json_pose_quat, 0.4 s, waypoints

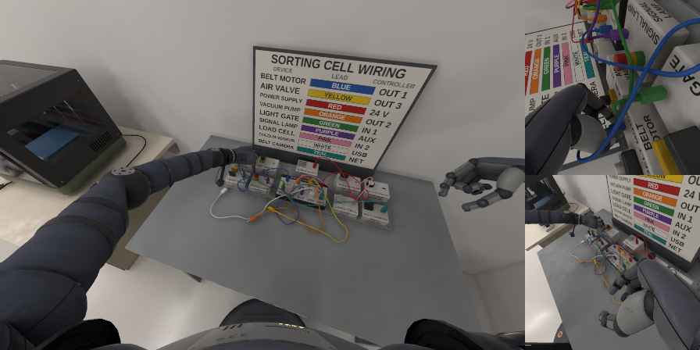R 341 -411 1159, -41 64 -66, 91 35 -22, 16, tips 15 25 124, 15 69 125, 6 43 74, -10 40 66, -22 39 59. L 741 54 884, 80 -11 -59, 13 99 -1, 0, tips 14 -36 124, 16 -58 126, 6 -44 65, -10 -43 58, -22 -42 52. Base. Head 0 50. Camera 127 -1 1496, 64 0 -77, 0 -100 0
{"right": {"position": [0.341, -0.411, 1.159], "rotation": [0.389, -0.550, -0.724, -0.143], "gripper": 0.016, "thumb": [0.015, 0.025, 0.124], "index": [0.015, 0.069, 0.125], "middle": [0.006, 0.043, 0.074], "ring": [-0.010, 0.040, 0.066], "little": [-0.022, 0.039, 0.059]}, "left": {"position": [0.741, 0.054, 0.884], "rotation": [0.449, 0.055, 0.891, -0.035], "gripper": 0.000, "thumb": [0.014, -0.036, 0.124], "index": [0.016, -0.058, 0.126], "middle": [0.006, -0.044, 0.065], "ring": [-0.010, -0.043, 0.058], "little": [-0.022, -0.042, 0.052]}, "base": [0.000, 0.000, 0.000], "head": [0.000, 0.881]}

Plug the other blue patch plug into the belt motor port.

{"right": {"position": [0.340, -0.410, 1.160], "rotation": [0.388, -0.549, -0.726, -0.143], "little": [-0.021, 0.039, 0.059]}, "left": {"position": [0.741, 0.056, 0.883], "rotation": [0.449, 0.054, 0.891, -0.034], "gripper": 0.013, "thumb": [0.015, -0.028, 0.124], "index": [0.015, -0.067, 0.125], "middle": [0.006, -0.043, 0.072], "ring": [-0.010, -0.040, 0.063], "little": [-0.021, -0.039, 0.058]}}
